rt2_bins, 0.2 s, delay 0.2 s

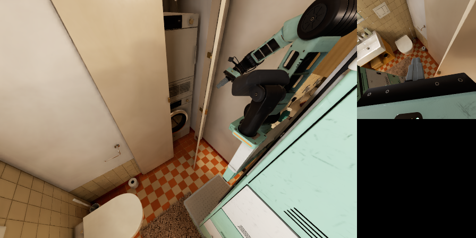R 495 -88 1387, 27 72 -63, 92 -38 -4, 0. Camera 61 494 1756, 61 -39 -69, -55 -83 -1

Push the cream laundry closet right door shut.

0 158 109 131 138 125 105 254
